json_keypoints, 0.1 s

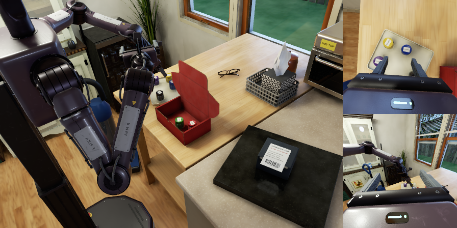R 393 -77 463, 42 91 -7, 91 -42 4, 110. L 625 216 124, 44 -1 -90, -3 -100 0, 64. Base. Camera 28 -921 887, 37 67 -64, 83 -55 -10
{"right": {"points": [342.4, -185.6, 471.9, 333.6, -49.9, 461.0, 451.7, -104.1, 465.6]}, "left": {"points": [572.0, 216.8, 232.2, 623.4, 173.6, 124.2, 626.0, 257.8, 124.6]}, "base": [0.0, 0.0, 0.000]}

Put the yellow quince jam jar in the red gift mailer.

{"right": {"points": [342.9, -186.0, 471.8, 334.1, -50.2, 460.9, 452.2, -104.4, 465.6]}, "left": {"points": [607.4, 248.6, 225.6, 662.4, 208.1, 118.3, 659.9, 292.3, 118.3]}, "base": [0.0, -0.1, 0.000]}
